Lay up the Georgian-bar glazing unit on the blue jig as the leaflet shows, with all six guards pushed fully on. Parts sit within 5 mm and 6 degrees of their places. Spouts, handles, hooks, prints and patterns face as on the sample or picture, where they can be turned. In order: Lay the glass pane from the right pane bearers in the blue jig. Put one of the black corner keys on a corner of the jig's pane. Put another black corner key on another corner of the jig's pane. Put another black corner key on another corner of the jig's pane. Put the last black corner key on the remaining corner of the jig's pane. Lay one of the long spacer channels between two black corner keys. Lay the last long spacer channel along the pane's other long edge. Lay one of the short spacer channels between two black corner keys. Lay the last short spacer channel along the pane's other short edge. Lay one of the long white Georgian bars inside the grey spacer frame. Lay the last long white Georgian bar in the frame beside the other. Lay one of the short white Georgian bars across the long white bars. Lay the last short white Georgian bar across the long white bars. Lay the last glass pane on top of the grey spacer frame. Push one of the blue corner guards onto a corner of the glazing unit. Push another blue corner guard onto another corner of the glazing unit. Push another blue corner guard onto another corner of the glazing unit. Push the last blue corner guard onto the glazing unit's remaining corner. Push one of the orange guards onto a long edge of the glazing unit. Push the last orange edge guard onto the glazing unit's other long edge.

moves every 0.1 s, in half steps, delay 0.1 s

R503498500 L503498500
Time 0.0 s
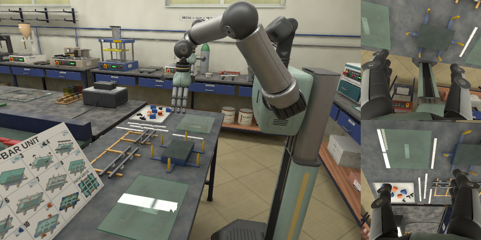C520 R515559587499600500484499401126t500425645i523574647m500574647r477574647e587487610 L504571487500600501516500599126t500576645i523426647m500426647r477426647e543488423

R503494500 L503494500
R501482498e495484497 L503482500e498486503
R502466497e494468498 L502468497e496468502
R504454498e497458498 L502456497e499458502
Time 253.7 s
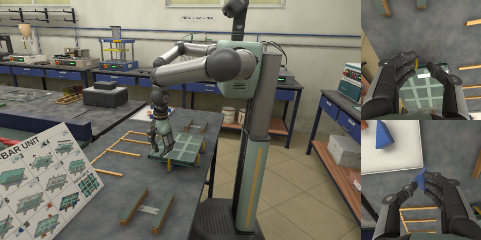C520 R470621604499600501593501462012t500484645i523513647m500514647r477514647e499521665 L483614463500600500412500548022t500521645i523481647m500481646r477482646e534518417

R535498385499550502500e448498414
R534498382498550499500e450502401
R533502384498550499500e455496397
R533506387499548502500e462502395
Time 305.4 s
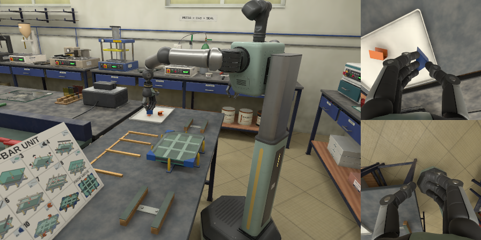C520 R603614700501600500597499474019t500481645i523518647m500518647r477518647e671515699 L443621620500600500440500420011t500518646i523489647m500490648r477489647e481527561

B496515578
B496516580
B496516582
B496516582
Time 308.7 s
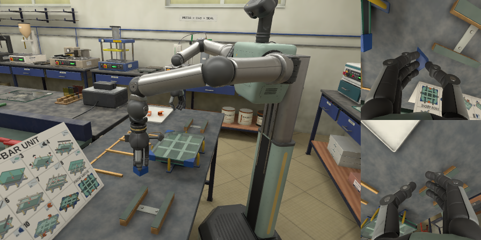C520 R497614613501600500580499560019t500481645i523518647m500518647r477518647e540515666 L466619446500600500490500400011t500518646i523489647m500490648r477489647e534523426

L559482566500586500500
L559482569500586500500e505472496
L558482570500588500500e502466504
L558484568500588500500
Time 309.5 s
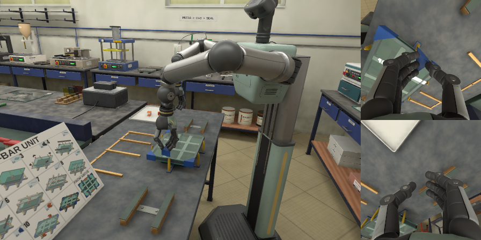C520 R497614614501600500580499560019t500481645i523518647m500518647r477518647e540515666 L491613476499600500401499484011t500518646i523489647m500490648r477489647e535512427

L559494566500588500500e484480530
L558494568500586500500e480480535
L559496569501586498500e478484541
L559496566501586498500e479486544
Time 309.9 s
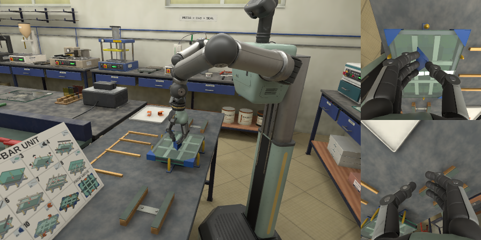C520 R497614614501600500580499560019t500481645i523518647m500518647r477518647e540515666 L502612489499600500409499541011t500518646i523489647m500490648r477489647e533509432

L559496566501586498500e478488548
L559496569502586501500e478488553
L560496567502586501500e478488558
L560496567501586498500e478490565
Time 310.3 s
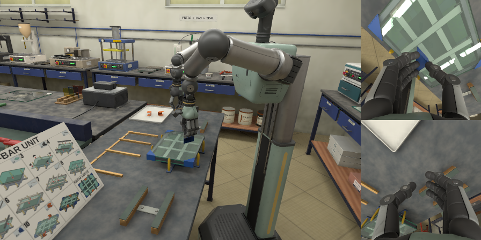C520 R497614614501600500580499560019t500481645i523518647m500518647r477518647e540515666 L514612505499600500452500588011t500518646i523489647m500490648r477489647e528506442

L559496566501586498500e481486565
L558496568502586501500
L560496567502588501500
L560498567501586498500
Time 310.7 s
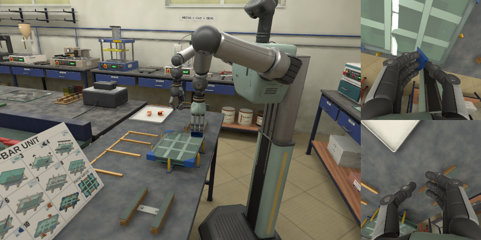C520 R497614614501600500580499560019t500481645i523518647m500518647r477518647e540515666 L527612520499600500516500599011t500518646i523489647m500490648r477489647e524502457

L558502563501580498500
L555510558502576501500
L544524548502562501500
L535534537500548500500
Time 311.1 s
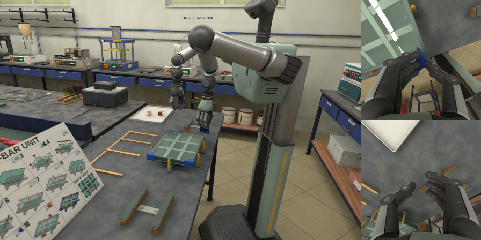C520 R497614614501600500580499560019t500481645i523518647m500518647r477518647e539515666 L539613534500600500571500571011t500518646i523489647m500490648r477489647e521502475

L522540521501530498500
L510540510502516501500
L506534502
L504524501
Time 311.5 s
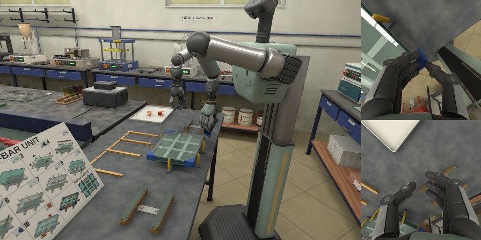C520 R497614614501600500580499560019t500481645i523518647m500518647r477518647e539515666 L544622540500600500587500549011t500518646i523489647m500490648r477489647e520509486

L503516500
L501508498500500500500
L502502497
L504500498
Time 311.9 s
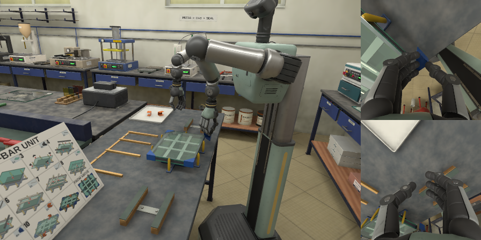C520 R497614614501600500580499560019t500481645i523518647m500518647r477518647e539515666 L544625540500600500587500549011t500518646i523489647m500490648r477489647e520511486

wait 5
L500498497
L498498496
L493500495
L489500495501498498500
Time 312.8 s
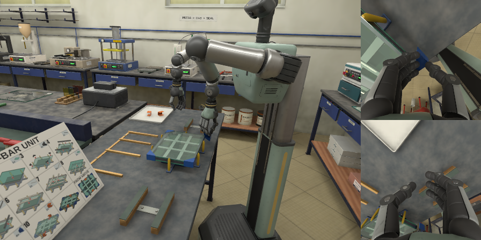C520 R497614614501600500580499560019t500481645i523518647m500518647r477518647e539515666 L543626540500600500587500549011t500518646i523489647m500490648r477489647e520511486

L490500493
L490500493
L490500493
L489498492
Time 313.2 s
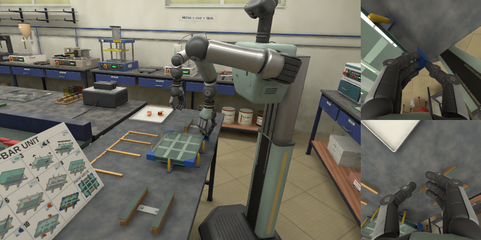C520 R497614614501600500580499560019t500481645i523518647m500518647r477518647e539515666 L540626538501600500586499550011t500518646i523489647m500490648r477489647e519511483

L490498490
L486500488499500502500
L482500485
L480500483
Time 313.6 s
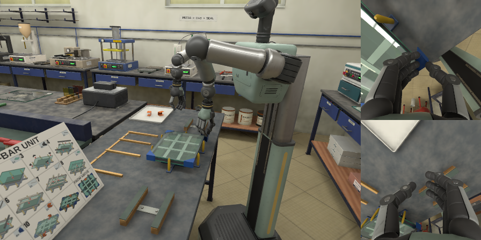C520 R497614614500600500580500560019t500481645i523518647m500518647r477518647e539515666 L538626537501600500587499550011t500519646i523489647m500490647r477490647e519511481

L477500481
L473500479
L472500480497498505500
L472500480
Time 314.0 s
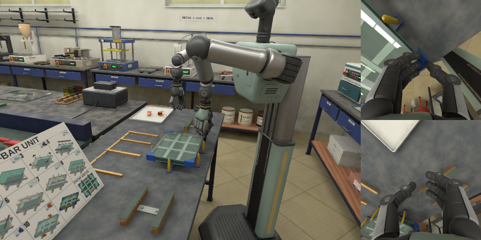C520 R497614614501600500580500560019t500481645i523518647m500518647r477518647e539515666 L535626535502600501587498550011t500520646i523490646m500492647r477491647e519510477

L474500482498500506500
L474500482e502492497
L477500484e503488502
L477500484e502494504
